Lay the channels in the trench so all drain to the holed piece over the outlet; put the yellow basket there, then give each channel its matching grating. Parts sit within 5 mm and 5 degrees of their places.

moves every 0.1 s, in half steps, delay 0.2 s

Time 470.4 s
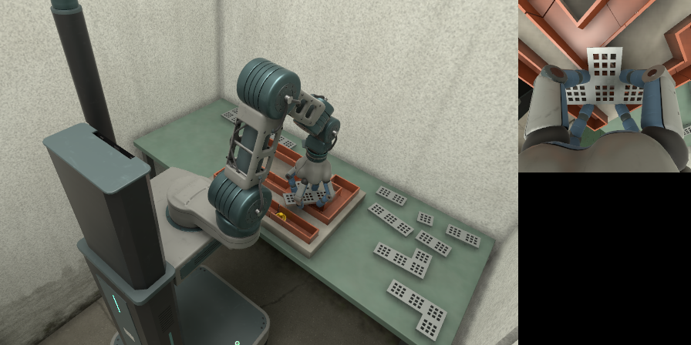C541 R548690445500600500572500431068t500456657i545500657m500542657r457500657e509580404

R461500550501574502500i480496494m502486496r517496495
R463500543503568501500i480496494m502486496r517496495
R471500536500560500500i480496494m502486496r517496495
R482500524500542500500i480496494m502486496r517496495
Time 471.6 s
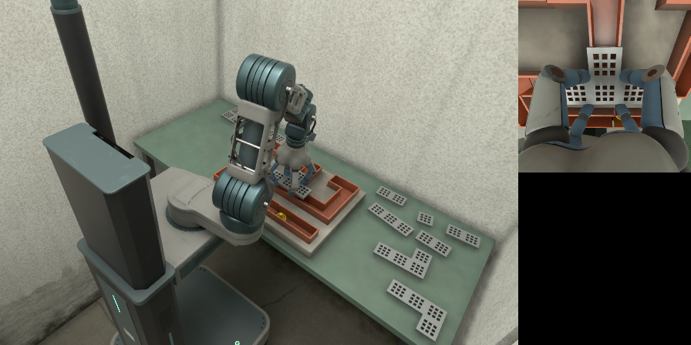C541 R537691458500600500507500400068t500456657i545500657m500542657r457500657e509580410

Ri480495494m502487496r517495495
Ri480495494m502487496r516495495
R500502500500502500500i480495494m502487497r516495495
R499504498i479495494m502487497r517495495
R497508499500502500500i478495494m502486497r517495495
R497516499i479495494m502486497r517495495
R500518500i480495494m502487496r517495495
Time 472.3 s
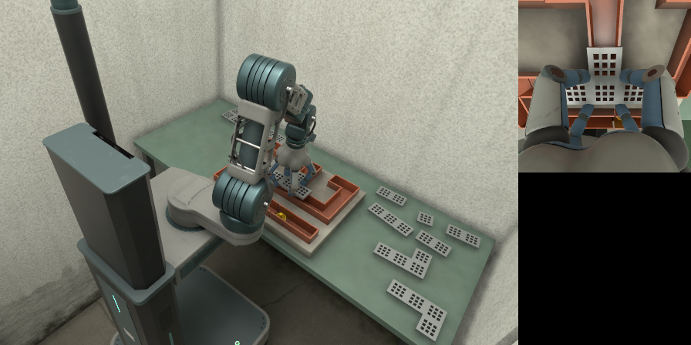C541 R537692458500600500506500400068t500456657i545500657m500542657r457500657e509580411

R500510500i480495494m502487496r516495495
R500504500t500511497i481495494m502488496r516495495
Ri481495494m502488497r515495495
Rt500512497i480495494m502488497r516495495
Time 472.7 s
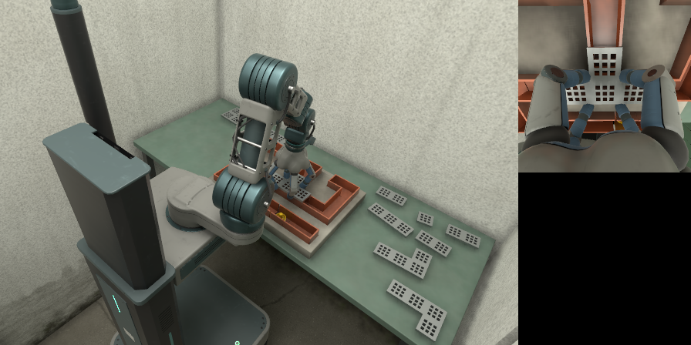C541 R537694458500600500506500400068t500456657i545500657m500542657r457500657e510580412

Rt500515496i477495493m502485496r518494495
Rt500516496i475495492m502483496r520494494
R500500500t500515496i475494492m502484496r520494494
Rt500514497i477494493m502484496r520494494
Rt500510498i483497495m502488497r515497496
Rt500503499i494498499m501496499r505498499
Rt500499500i501500500m500501500r499500500
R500502500t500497500i503500500m500503500r497500500
Rt500496500i505500500m500505500r495500500
Rt500494500i506500500m500508500r493500500
Rt500494501m500507501r493500501
Rt500497501i502500501r496500501
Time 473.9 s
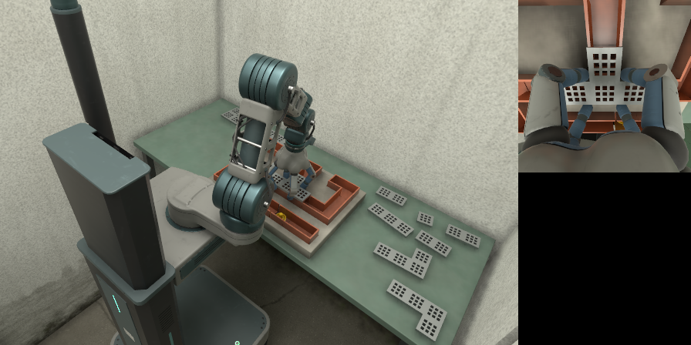C541 R537695458500600500506500400079t500451657i550500657m500548657r452500657e510580412

R500496500
R500486500t500501500
R501474502
R500470507500496500500
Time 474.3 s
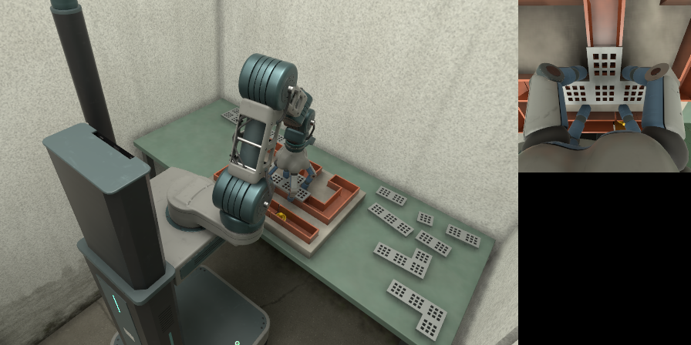C541 R537694458500600500506500400086t500448658i552500658m500552658r448500657e509580412

R499472520500490500500t500499500i501500500m500501500r499500500
R496484548500474500500
R496494579500460500500
R497500605500450500500
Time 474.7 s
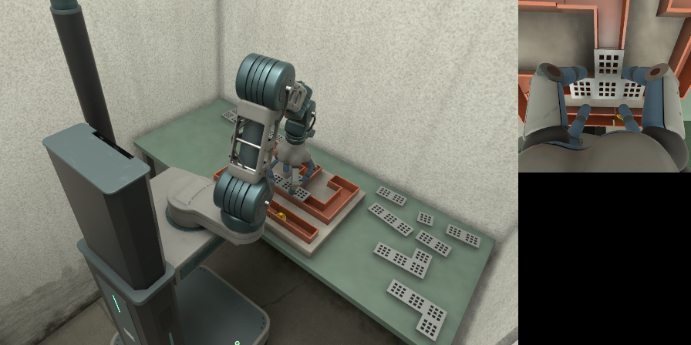C541 R536688463500600500515500401087t500447657i553500658m500553658r447500657e509580412

R495500618500444500500
R492500623500442500500
R493500624500442500500
R493500624502442499500e515532596
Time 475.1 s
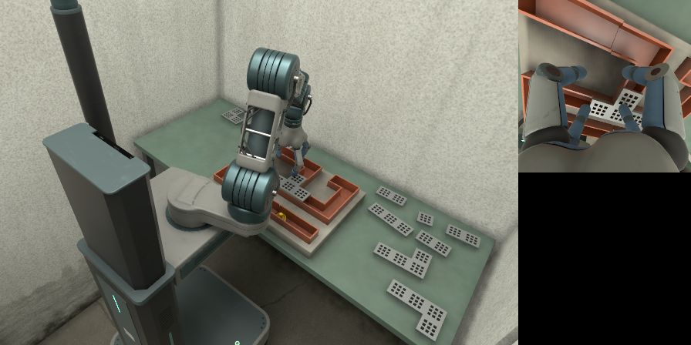C541 R535688487500600500552500415087t500447657i553500658m500553658r447500657e514583430

R493500624502442499500e511538593
R494500623502442499500
R495502625502442499500
R493512624502442499500
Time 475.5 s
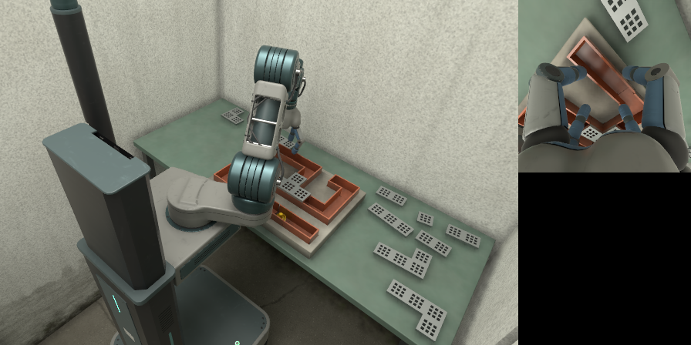C541 R534688513500600499583500445087t500447657i553500658m500553658r447500657e517590451

R493522621502442499500
R494544609502446499500
R495560591502452499500
R497552562502468499500
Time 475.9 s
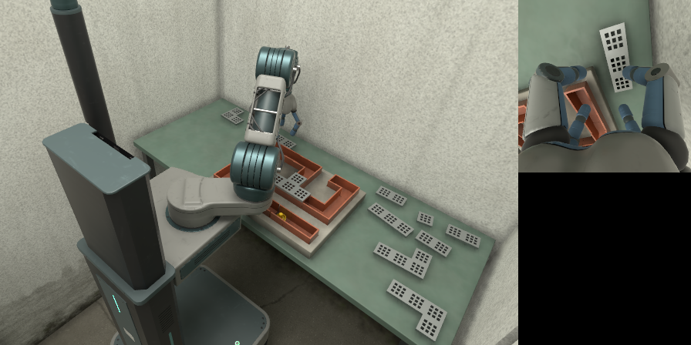C541 R532693538500600499599500484087t500447657i553500658m500553658r447500657e518601474

R499532532502484499500
R501514509503494501500
R501504502
hold
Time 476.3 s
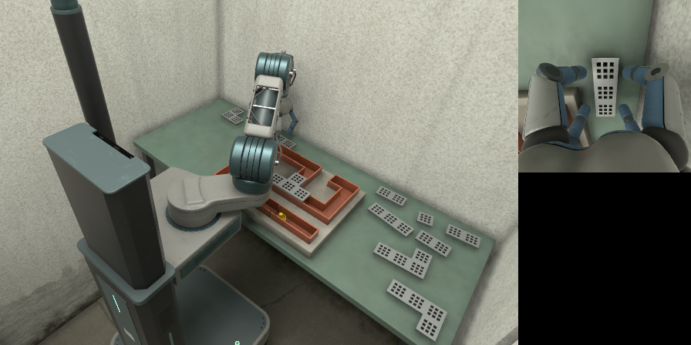C541 R532701547500600500600500500087t500447657i553500658m500553658r447500657e518608483

hold
hold
R502504499
R502508499
R502516499
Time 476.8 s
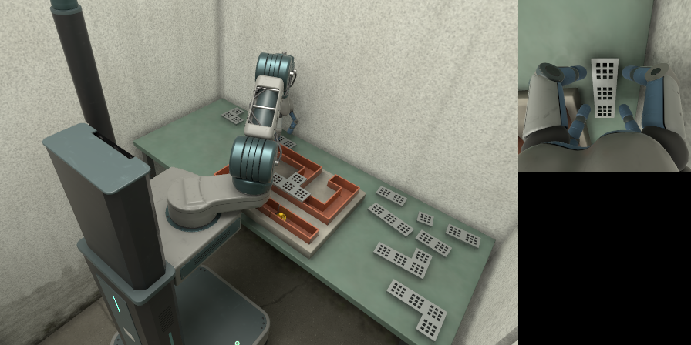C541 R532701547500600500600500500087t500447657i553500658m500553658r447500657e518608482

R502524499
R500530500
R500528500e502516503
R500518500e502514499
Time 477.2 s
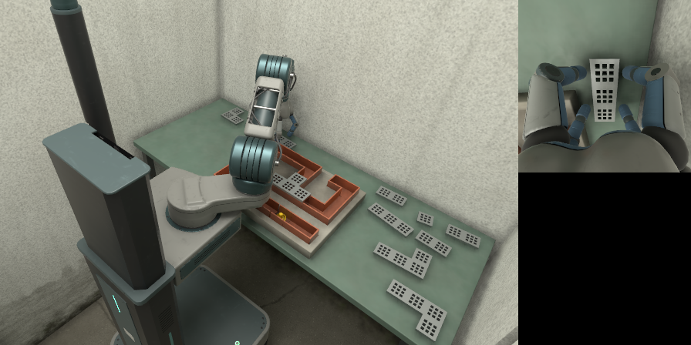C541 R532706547500600500600500500087t500447657i553500658m500553658r447500657e518610483

R500506500
R500502500
hold
Rt500505500i495500500m500495500r505500500
hold
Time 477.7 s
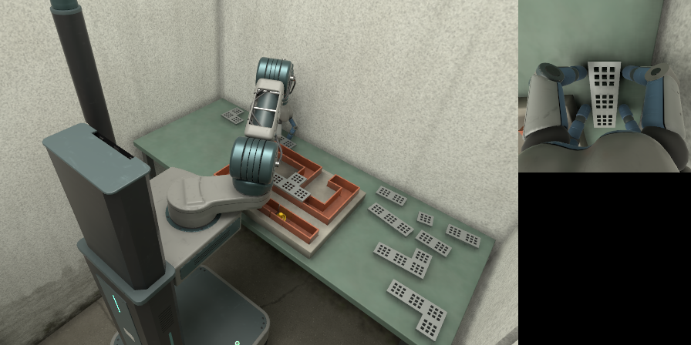C541 R532708547500600500600500500088t500447657i553500658m500553658r447500657e518611484

Rt500505500i495500500m500495500r505500500
R500502500500500500500t500505500i495500500m500495500r505500500
Ri495500500m500495500r505500500
Rt500501500i498500500m500498500r502500500
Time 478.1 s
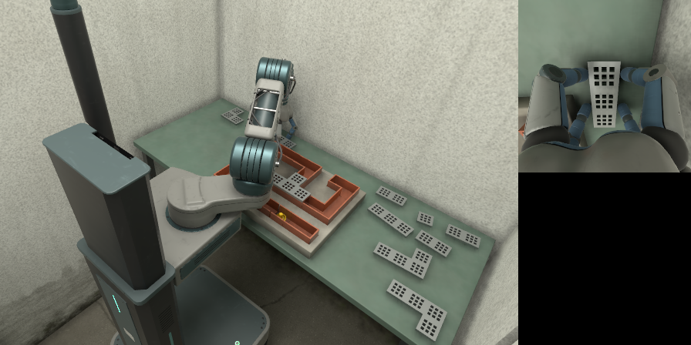C541 R532708547500600500600500500077t500453657i548500658m500549658r451500658e518611484

Rt500506499i489500498m500490498r511500498
Rt500514496i477500493m500478494r522500494
Rt500520494i469500489m500470490r530500490
Rt500515496i475500492m500477493r523500493
R499496498t500511497i481500495m500483495r518500495
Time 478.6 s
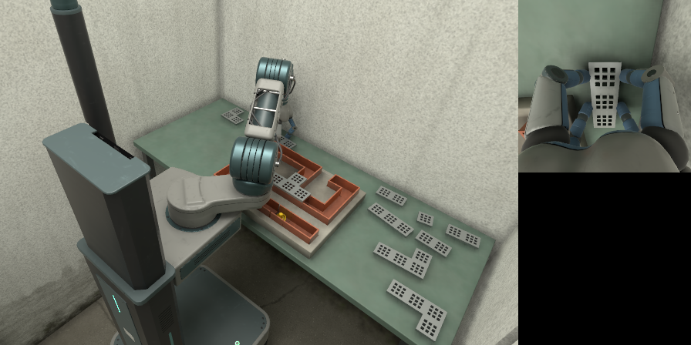C541 R532708547500600500600500500067t500457657i543500657m500543657r457500657e518611484

R501484497t500508498i485500496m500487496r514500496
R501460490500498500500t500507498i488500497m500489497r511500497
R498436475t500506499i489500498m500491498r509500498
R495424453500498500500
R496424428500496500500t500508498i487499497m500489497r512499497
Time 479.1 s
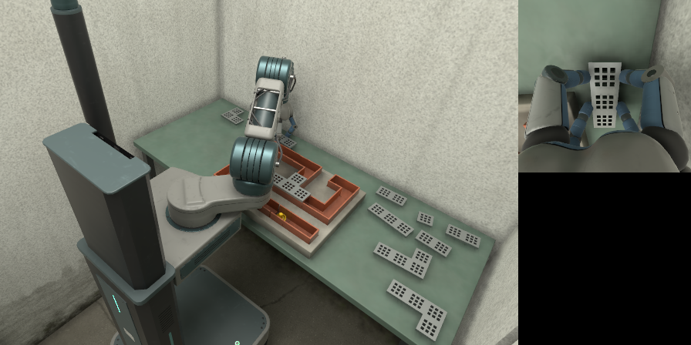C541 R532703546500600500600500501068t500457657i544500657m500544657r456500657e518607480

R495442412r512499497
R494468406498496501500t500507498r511499497
R494488411i488499497r511499498
R495498420497496499500
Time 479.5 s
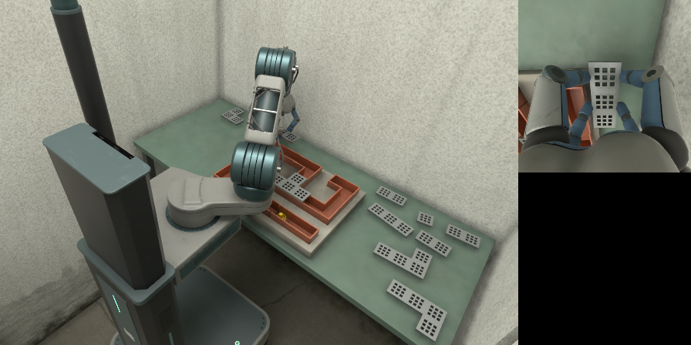C541 R531689530500600501600500503068t500457657i544500657m500544657r456500657e517595463

R496504438t500508498i486499496m500488497r512499497
R496514464498498501500i486499496m500487497r513499497
R499516484i486499496r513499496
Ri486499496r513499496
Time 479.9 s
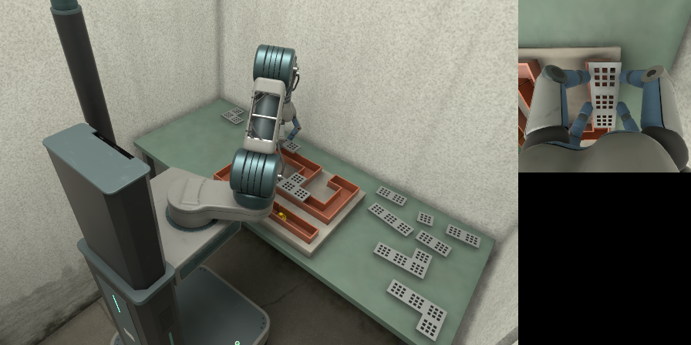C541 R530689515501600500600499505068t500457657i544500657m500544657r456500657e516590453

Ri486499497r513499497
Rt500509498i486499496r513499497
Ri485499496r514499496
Ri485499496r514499496
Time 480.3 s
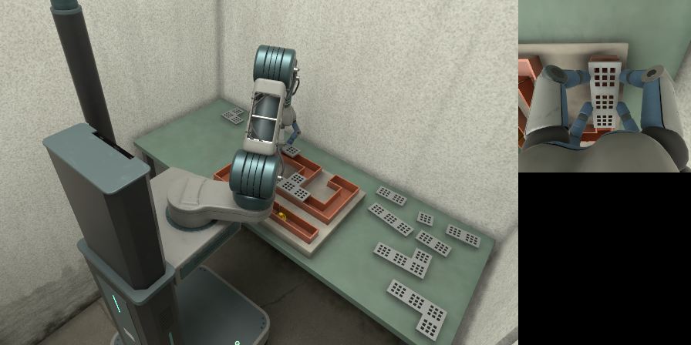C541 R530691514500600500600500506068t500457657i544500657m500544657r456500657e516591453

Ri485499496r513499496
Ri485498496r513498497
Ri486498496r513498497
Ri485498496r513498497
R498502501502498499500i485498496m501487496r513498496
R498506501i485498496m501487496r513498496
R500512500i485498496m501487497r513498497
R500518500i485498496m501486497r514498497
R500514500i484498496r515498497
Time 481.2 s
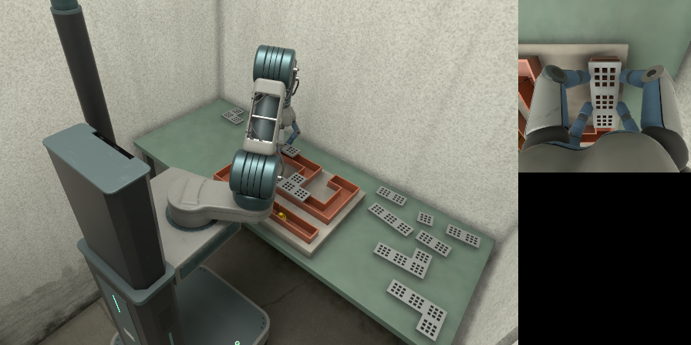C541 R530692514500600501600500506068t500457657i544500657m500544657r456500657e516591453

R500506500i484498496m501486496r515498496
Ri485498496m501486496r514498496
Ri485498496m501487496r513498496
R500500500500498500500t500508498i486498496m501487496r513498496
